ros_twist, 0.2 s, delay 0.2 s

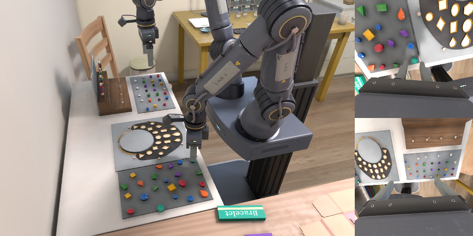R 408 -178 1034, 0 0 -100, 0 -100 0, 110. L 332 211 844, -1 1 -100, -34 -94 0, 31. Camera 555 830 1497, -21 -77 -61, -97 26 0

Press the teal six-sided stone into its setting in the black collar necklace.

right_twist: {linear: {x: 0.000, y: 0.000, z: 0.000}, angular: {x: 0.00, y: 0.00, z: 0.00}}
right_gripper: {position: 0.110}
left_twist: {linear: {x: 0.000, y: 0.001, z: -0.044}, angular: {x: -0.01, y: -0.02, z: -0.02}}
left_gripper: {position: 0.031}
